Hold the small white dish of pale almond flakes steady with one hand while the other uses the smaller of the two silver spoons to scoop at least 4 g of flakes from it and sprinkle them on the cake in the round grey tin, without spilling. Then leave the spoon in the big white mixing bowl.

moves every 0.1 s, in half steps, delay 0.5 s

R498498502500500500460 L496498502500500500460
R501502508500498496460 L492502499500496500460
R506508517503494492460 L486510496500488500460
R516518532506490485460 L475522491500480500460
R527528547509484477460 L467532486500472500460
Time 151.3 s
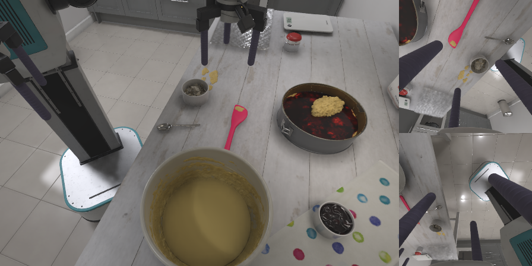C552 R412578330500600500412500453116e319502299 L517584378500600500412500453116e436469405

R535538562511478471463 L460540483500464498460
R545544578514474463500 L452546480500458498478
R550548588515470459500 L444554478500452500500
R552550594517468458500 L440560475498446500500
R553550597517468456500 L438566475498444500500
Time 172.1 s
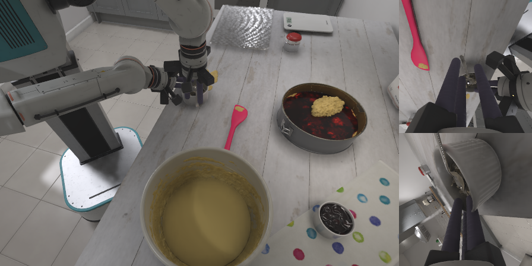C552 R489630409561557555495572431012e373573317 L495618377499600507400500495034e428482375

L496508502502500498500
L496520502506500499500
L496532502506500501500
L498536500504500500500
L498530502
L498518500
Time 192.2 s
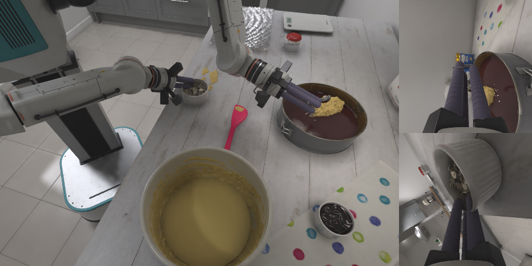C552 R489630409561557555495572431012e373574316 L574602349580519443464591480015e493510435

hold
hold
hold
hold
hold
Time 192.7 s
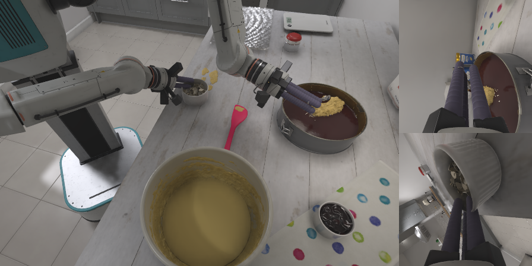C552 R489630409561557555495572431012e373574316 L574602349580519443464591480015e493510435

hold
hold
L498496500509502511500
L496496500520504522500
L494494499525504527500
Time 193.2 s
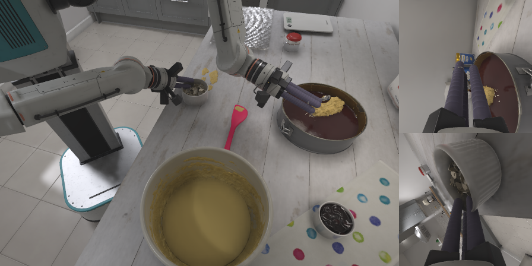C552 R489630409561557555495572431012e373574316 L574602349580519443464591480015e493510435

L496496500527502529500
L496496500529502531500
L494498499528502533500
L494498499527504531500
L494500499527504531500
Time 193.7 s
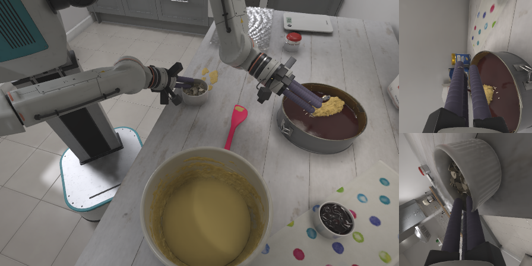C552 R489630409561557555495572431012e373573316 L574602349576532444455588489015e490505435

L494500501527504531500
L492500501527504529500
L492502501527504529500
L492502501527504529500
L492502503527502529500
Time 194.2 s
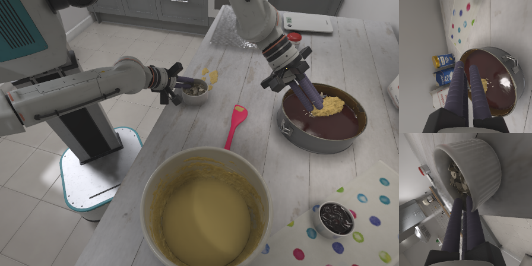C552 R489630409561557555495572431012e373574316 L573602349560565454431572511015e480492424

L492504503525504529500
L492504503525504529500
L487504505525504529500
L479504508525502531500
L471502509523502531500
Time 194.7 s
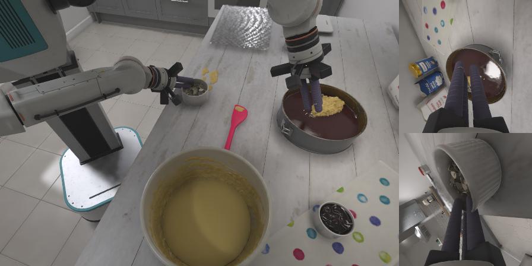C552 R489630409561557555495572431012e373574316 L572603349537588472415545528015e476491409

L454498515511498523500
L435494521496494514500
L427488526487492509500
L420486527483490506500
L418488527483488504500
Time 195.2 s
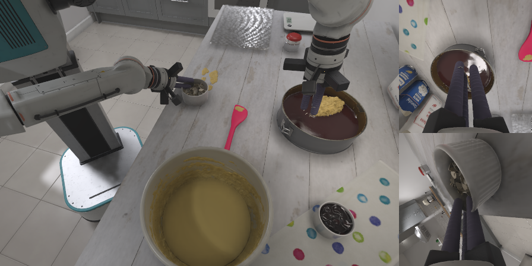C552 R489630409561557555495572431012e373573316 L569605350510599493408512537015e481502399

L414488528481488504500
L410486532481488506500e459448558
L405486535479486506500e447448538
L399486537477486505500e436448529
L397488541477486505500e434452531
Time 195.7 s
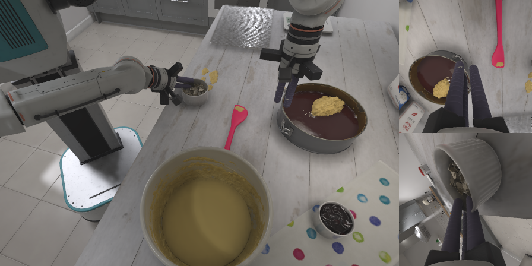C552 R489630409561557555495572431012e373573316 L551603355500599486405504530015e477494407

L409490538481488506500e446464530
L426494532483490506500e461476528
L433498527485490504500e463480510
L435508525488492503500e467484492
L437518523490492503500e476492483
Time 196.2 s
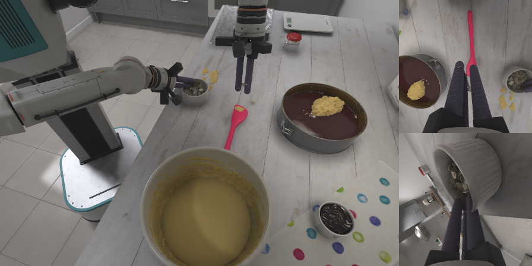C552 R489630409561557555495572431012e373574316 L525600365499594467401505516015e462477422

L443526522490494503500e491498489
L447528520488494503500e505502494
L460522520477496503500e520508504
L476514519470498503500e536518518
L490508517470500501500e547522530
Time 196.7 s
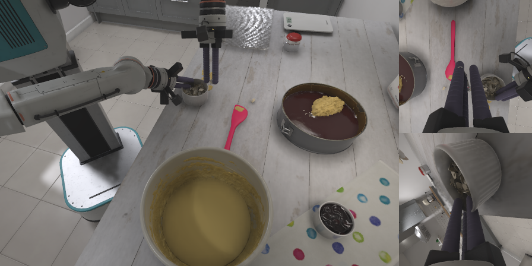C552 R489630409561557555495572431012e373574316 L505601373500588453400503506015e448469428

L497506512474500499500e549524532
L498508504484500498500e539520512
L496512500492500499500e529516493
L496512498496500500500e522514484
L496510498e519512488
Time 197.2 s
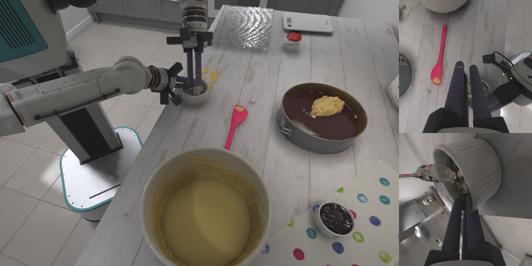C552 R489630409561557555495572431012e373574316 L495607378500577436400501501015e450470429

L498510500e518510500
L498510500e515510508
L498508502506500501500e505504494
L498506504512500499500
L498508504516500500500
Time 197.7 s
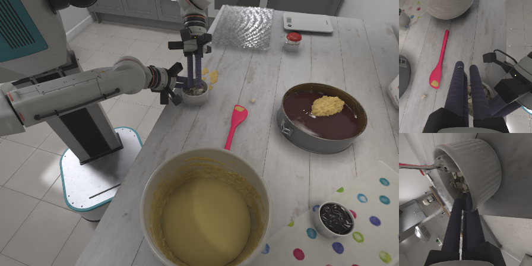C552 R489630409561557555495572431012e373574316 L495610379501570428400502501015e458474431

L496508504516500500500
L497508506516500500500
L497508506516500500500
L498508504516500500500
L498510504518500500500
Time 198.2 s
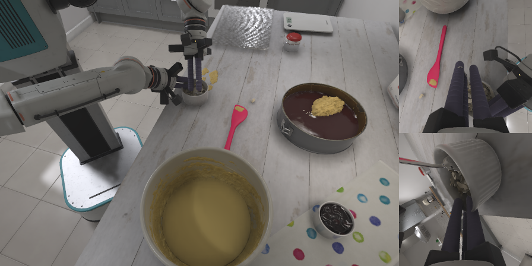C552 R489630409561557555495572431012e373574316 L495613379501574432400502501015e459475429

L498512502522500499500
L498514500522500499500
L498516500522500501500
L500516504524500501500e477514423
L498516504524500499500e473518420
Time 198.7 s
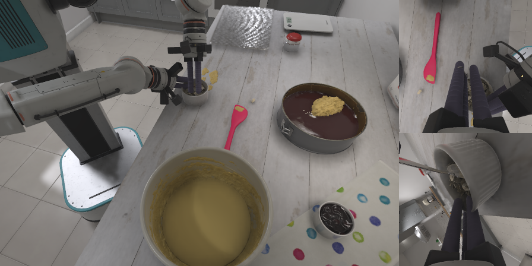C552 R489630409561557555495572431012e373574316 L495616380500583445400501501015e455473418

L496516502522500499500e474522427
L498512500522500499500e470524428
L498510498522500501500e468526430
L496506496522500501500e464530429
L499502492522500501500
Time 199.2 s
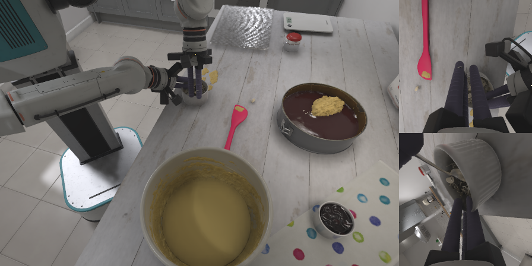C552 R489630409561557555495572431012e373574316 L495621380500593464400501502015e448475401

L497502490522500499500
L497502490524500499500
L497500492528500499500
L499500490530500499500e460546443
L499504492534500500500e473544453
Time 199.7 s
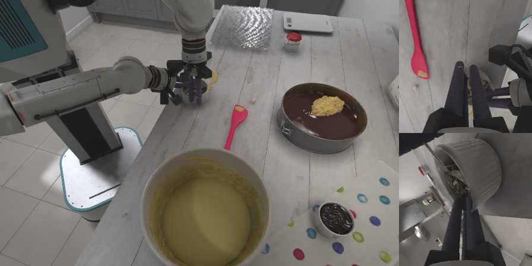C552 R489630409561557555495572431012e373574316 L495624379501599484400501502015e439480382

L498506496536500500500e479546455
L498504498530500499500e488538466
L498500500516500500500
hold
hold
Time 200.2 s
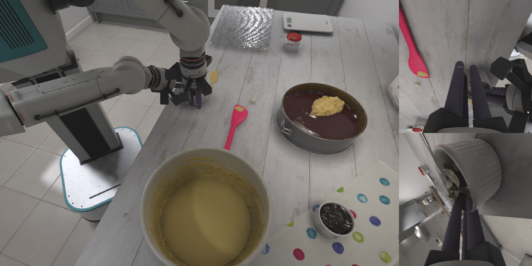C552 R489630409561557555495572431012e373574317 L495625376501599510400501502015e426491365

hold
hold
hold
L498498500
hold
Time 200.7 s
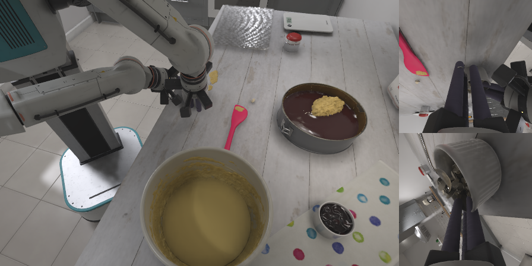C552 R489630409561557555495572431012e373573317 L495626375501596528400500502015e422498358

hold
hold
hold
hold
hold
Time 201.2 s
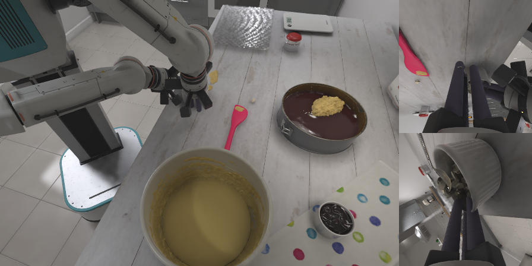C552 R489630409561557555495572431012e373574317 L495626375501596527400500502015e422498358

hold
hold
hold
hold
hold
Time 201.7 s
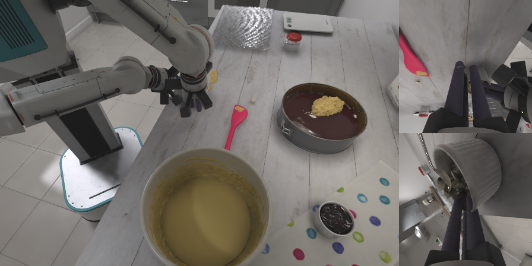C552 R489630409561557555495572431012e373574317 L495626375501596527400500502015e422498358

hold
hold
hold
hold
hold
